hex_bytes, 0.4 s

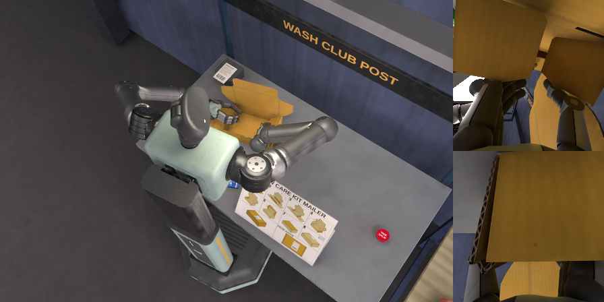R 29 1810 988, 31 69 65, -92 3 40, 50, tips 0 -32 145, 23 70 147, 0 36 150, -23 26 147. L -151 1777 1060, 89 24 -39, 35 20 92, 30, tips 0 36 149, 23 -8 147, 0 -11 146, -23 -11 147. Base. Camera 1864, -10 89 44, 99 11 0

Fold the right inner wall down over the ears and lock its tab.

800800800800800800BAE800800800800800800800800800800800800800800800800800800B5180088C7EE800800800800800800800800800800800800
